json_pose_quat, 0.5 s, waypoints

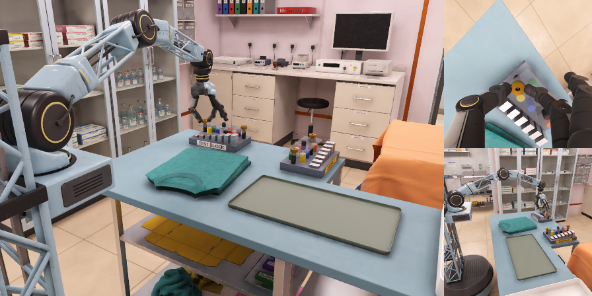R 973 129 102, 4 -2 -100, 72 -70 5, 22, tips 0 -24 176, 30 95 176, 0 21 178, -30 95 176. Base. Camera -392 -756 537, 81 47 -34, 50 -86 0
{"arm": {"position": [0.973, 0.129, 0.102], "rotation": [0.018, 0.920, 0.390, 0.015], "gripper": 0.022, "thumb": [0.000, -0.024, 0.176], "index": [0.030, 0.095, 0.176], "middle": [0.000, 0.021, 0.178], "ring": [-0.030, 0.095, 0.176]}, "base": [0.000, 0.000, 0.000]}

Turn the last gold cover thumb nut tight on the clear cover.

{"arm": {"rotation": [0.021, 0.954, 0.299, 0.013], "gripper": 0.025, "thumb": [0.000, -0.025, 0.176], "middle": [0.000, 0.023, 0.178]}, "base": [0.000, 0.000, -0.001]}
